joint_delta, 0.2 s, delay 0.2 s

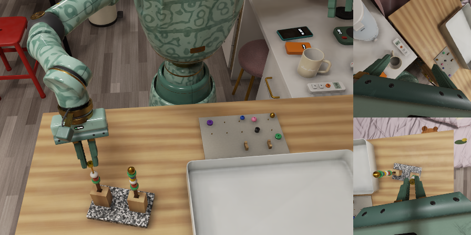R joints 96 55 -70 72 108 -105 -128, 635 -442 230, 33 -4 -94, -8 -100 1, 14. L joints -24 71 72 140 139 -129 -75, 338 412 280, 43 -3 -90, 38 -90 22, 110. Torso joints 267. Base. Camera 1078 -372 874, -61 19 -77, 30 95 0

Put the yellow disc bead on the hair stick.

R498503490503497515496486 L500501502500502499501500 B500500500
